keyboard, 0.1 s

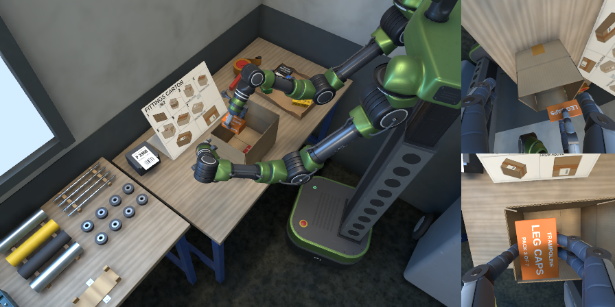R 20 1093 943, -12 99 8, 59 1 81, 51, tips 0 -34 145, 12 34 147, -12 34 147. L -39 1117 788, 36 77 52, -59 -25 77, 126, tips 0 75 146, 12 -74 147, -12 -74 146. Base. Camera 1368, 0 82 58, 100 -1 0

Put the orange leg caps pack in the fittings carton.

R> w1 x15 L> w1
